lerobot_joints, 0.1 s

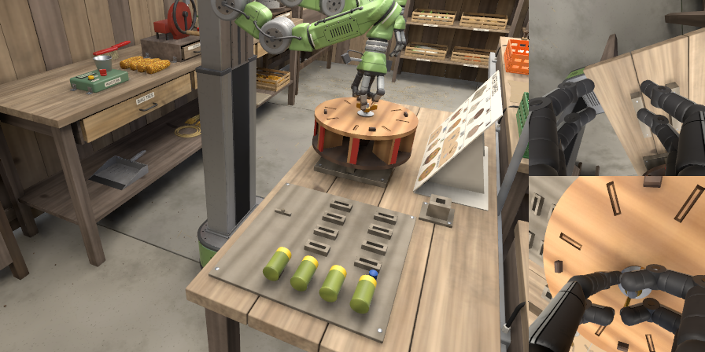R joints -7 -19 66 65 101 151 -2, 466 -217 1002, -1 -27 -96, -50 83 -23, 0, tips 0 0 146, 18 11 109, -18 11 108, -18 -11 108. L joints 40 -14 78 42 124 148 -119, 399 443 1007, -4 -13 -99, 94 -34 0, 50, tips 18 33 147, 18 -33 147, -18 -33 146, -18 33 147. Torso joints 824. Base. Camera 684 -1319 1414, -37 77 -52, 90 44 1
{"right_j1.pos": -7.2, "right_j2.pos": -19.1, "right_j3.pos": 66.5, "right_j4.pos": 64.7, "right_j5.pos": 100.6, "right_j6.pos": 150.5, "right_j7.pos": -1.8, "right_grip.pos": 0, "right_thumb_x.pos": -0.1, "right_thumb_y.pos": -0.1, "right_thumb_z.pos": 146.4, "right_index_x.pos": 18.4, "right_index_y.pos": 11.5, "right_index_z.pos": 108.5, "right_middle_x.pos": -18.4, "right_middle_y.pos": 11.1, "right_middle_z.pos": 108.1, "right_ring_x.pos": -18.4, "right_ring_y.pos": -11.1, "right_ring_z.pos": 108.4, "left_j1.pos": 40.2, "left_j2.pos": -14.1, "left_j3.pos": 78.0, "left_j4.pos": 42.5, "left_j5.pos": 124.0, "left_j6.pos": 148.4, "left_j7.pos": -118.9, "left_grip.pos": 39, "left_thumb_x.pos": 18.4, "left_thumb_y.pos": 33.0, "left_thumb_z.pos": 146.8, "left_index_x.pos": 18.4, "left_index_y.pos": -32.6, "left_index_z.pos": 146.7, "left_middle_x.pos": -18.4, "left_middle_y.pos": -32.6, "left_middle_z.pos": 146.3, "left_ring_x.pos": -18.4, "left_ring_y.pos": 32.9, "left_ring_z.pos": 146.6, "t1.pos": 823.5, "forward.pos": 0.0, "left.pos": 0.0, "turn_left.pos": 0.0}

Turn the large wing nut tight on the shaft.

{"right_j1.pos": -9.3, "right_j2.pos": -23.1, "right_j3.pos": 68.2, "right_j4.pos": 67.0, "right_j5.pos": 99.3, "right_j6.pos": 152.1, "right_j7.pos": -1.2, "right_grip.pos": 0, "right_thumb_x.pos": -0.1, "right_thumb_y.pos": -0.6, "right_thumb_z.pos": 146.3, "right_index_x.pos": 18.4, "right_index_y.pos": 11.6, "right_index_z.pos": 108.6, "right_middle_x.pos": -18.4, "right_middle_y.pos": 11.0, "right_middle_z.pos": 108.8, "right_ring_x.pos": -18.4, "right_ring_y.pos": -11.1, "right_ring_z.pos": 108.4, "left_j1.pos": 40.2, "left_j2.pos": -14.0, "left_j3.pos": 78.0, "left_j4.pos": 42.4, "left_j5.pos": 124.0, "left_j6.pos": 148.4, "left_j7.pos": -118.9, "left_grip.pos": 40, "left_thumb_x.pos": 18.4, "left_thumb_y.pos": 33.1, "left_thumb_z.pos": 146.7, "left_index_x.pos": 18.4, "left_index_y.pos": -32.5, "left_index_z.pos": 146.7, "left_middle_x.pos": -18.4, "left_middle_y.pos": -32.3, "left_middle_z.pos": 146.3, "left_ring_x.pos": -18.4, "left_ring_y.pos": 32.7, "left_ring_z.pos": 146.6, "t1.pos": 823.5, "forward.pos": -0.1, "left.pos": 0.0, "turn_left.pos": 0.0}
